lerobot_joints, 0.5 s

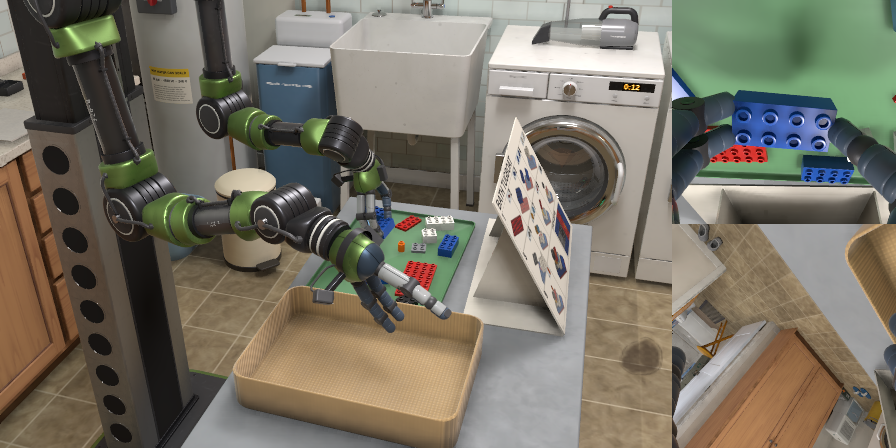R joints 18 6 105 -4 -29 -153, 676 -382 1058, 72 1 -69, -59 53 -60, 126, tips 0 -75 146, 12 74 147, -12 74 147. L joints -20 -6 105 -41 -94 -75, 469 162 878, 26 -5 -96, 11 99 -2, 57, tips 0 37 145, 12 -38 146, -12 -38 146. Torso joints 712. Base. Camera 871 -1201 1676, -30 82 -49, 94 33 -3
{"right_j1.pos": 17.8, "right_j2.pos": 6.1, "right_j3.pos": 104.7, "right_j4.pos": -3.8, "right_j5.pos": -29.1, "right_j6.pos": -153.1, "right_grip.pos": 100, "right_thumb_x.pos": 0.0, "right_thumb_y.pos": -74.9, "right_thumb_z.pos": 145.6, "right_index_x.pos": 11.5, "right_index_y.pos": 73.7, "right_index_z.pos": 146.7, "right_middle_x.pos": -11.5, "right_middle_y.pos": 73.7, "right_middle_z.pos": 146.7, "left_j1.pos": -20.2, "left_j2.pos": -6.0, "left_j3.pos": 105.4, "left_j4.pos": -41.4, "left_j5.pos": -94.3, "left_j6.pos": -75.4, "left_grip.pos": 45, "left_thumb_x.pos": 0.0, "left_thumb_y.pos": 36.6, "left_thumb_z.pos": 144.5, "left_index_x.pos": 11.5, "left_index_y.pos": -37.8, "left_index_z.pos": 146.2, "left_middle_x.pos": -11.5, "left_middle_y.pos": -37.8, "left_middle_z.pos": 146.2, "t1.pos": 711.5, "forward.pos": 0.0, "left.pos": 0.0, "turn_left.pos": 0.0}

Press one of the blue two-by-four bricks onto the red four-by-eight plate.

{"right_j1.pos": 17.8, "right_j2.pos": 6.1, "right_j3.pos": 104.7, "right_j4.pos": -3.7, "right_j5.pos": -29.0, "right_j6.pos": -153.1, "right_grip.pos": 100, "right_thumb_x.pos": 0.0, "right_thumb_y.pos": -74.8, "right_thumb_z.pos": 145.6, "right_index_x.pos": 11.5, "right_index_y.pos": 73.6, "right_index_z.pos": 146.8, "right_middle_x.pos": -11.5, "right_middle_y.pos": 73.6, "right_middle_z.pos": 146.8, "left_j1.pos": -17.1, "left_j2.pos": -2.9, "left_j3.pos": 103.6, "left_j4.pos": -18.5, "left_j5.pos": -107.2, "left_j6.pos": -23.1, "left_grip.pos": 34, "left_thumb_x.pos": 0.0, "left_thumb_y.pos": 9.0, "left_thumb_z.pos": 136.7, "left_index_x.pos": 11.5, "left_index_y.pos": -13.9, "left_index_z.pos": 141.2, "left_middle_x.pos": -11.5, "left_middle_y.pos": -13.8, "left_middle_z.pos": 141.2, "t1.pos": 711.6, "forward.pos": 0.1, "left.pos": 0.1, "turn_left.pos": 0.0}
